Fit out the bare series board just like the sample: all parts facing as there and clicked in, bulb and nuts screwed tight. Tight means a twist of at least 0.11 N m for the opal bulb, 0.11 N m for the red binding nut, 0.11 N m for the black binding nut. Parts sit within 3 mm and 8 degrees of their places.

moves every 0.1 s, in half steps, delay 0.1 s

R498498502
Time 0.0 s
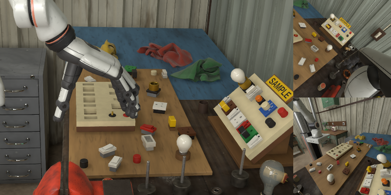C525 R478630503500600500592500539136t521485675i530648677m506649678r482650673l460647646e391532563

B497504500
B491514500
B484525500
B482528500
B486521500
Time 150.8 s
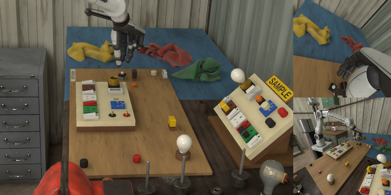C525 R487672701499600500535500594038t521537677i533596678m509596678r486557594l469556584e391577625

R500538496
R500530496
R500524498
R500516498
R498506498
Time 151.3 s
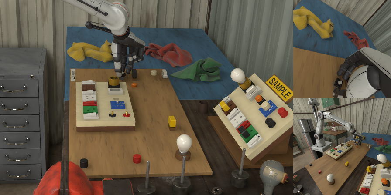C525 R487682700500600500535500594038t521537677i533596678m509596678r486557594l469556584e394579627

hold
hold
Rt500501500i500498500m500499500
Rt500505500i500494500m500495500
R500498500i500494500m500495500
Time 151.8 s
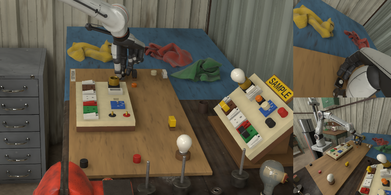C525 R487683700500600500535500594036t521537677i533595678m509595678r486557594l469556584e394579627

Rt500505500i500494500m500495500
Rt500504500i500494500m500495500
Rt500504500i500494500m500495500
Rt500504500i500493500m500495500
Rt500499500i500499499m500498500
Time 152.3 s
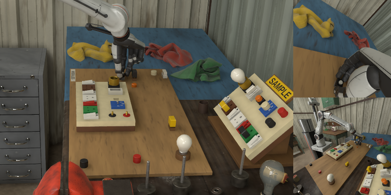C525 R487683701500600500535500594021t521543677i534586679m509587678r486557594l469556584e394579627

Rt501506498i499496498m500498498r500500499l501500499
Rt501513496i499494497m500496497r500500496l501500496
Rt502517495i499492498m500494497
Rr500500496l501501496
Rr500500496l501501496
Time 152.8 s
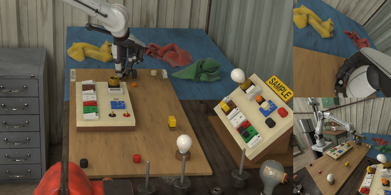C525 R487683701500600500535500594019t521545676i534584678m509586677r486557590l470556581e394579627

R498498498r500500496
Rr500501496l500501497
Rr500501496l500501497
hold
R498496498r499501496l500501497
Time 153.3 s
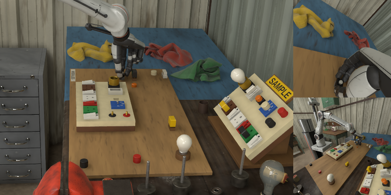C525 R487683701500600500535500594019t521545676i534584678m509586677r486557584l470558575e394579627

R498490498
R498478494500504500500
R496464488500510500500r500502499l500501499
R496452474500518500500
R496448458500524500500
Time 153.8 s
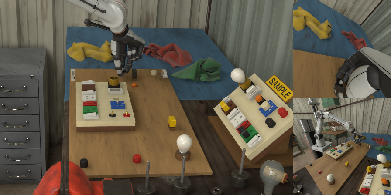C525 R487678699500600500540500592019t521545676i534584678m509586677r486559580l469559573e392577625

R496448440500530500500t502514497i498491497r499502499
R494450424500536500500
R494454412498538500500
R496460402498542500500
R496466398498544502500
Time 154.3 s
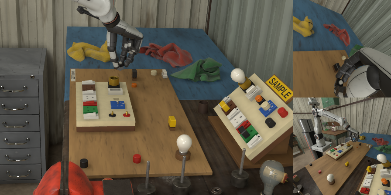C525 R486665680500600501567499574019t521545677i534584678m509586677r485561580l469560572e377570617

R496470396498542502500
R496480394496542500500
R494488388496542500500
R496498388496542500500
R496506388496544502500
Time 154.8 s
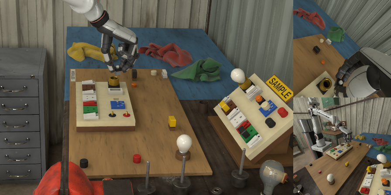C525 R484659651500600502591499541019t521545677i534584678m509586677r485561580l469560572e361566609

R496522404496538502500
R498542430496530500500
R500552456496520500500
R500550482
R500536494
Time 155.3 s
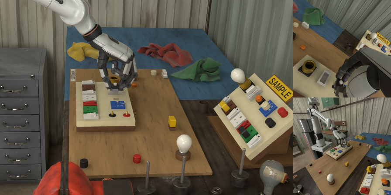C525 R484668631500600502599500514019t521545677i534584678m509586677r485561580l469560572e356566607

R498516500
R498502500
hold
hold
R502500498498504500500
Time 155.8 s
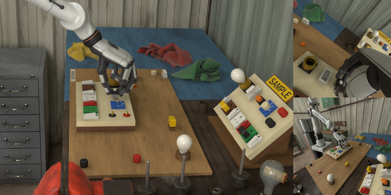C525 R484672631500600500599500514019t521545677i534584678m509586677r485561580l469560572e358566608

R504500498498512498500
R506502500498514498500
R504504500500508498500t503515496
R502506498500504498500
R500506498
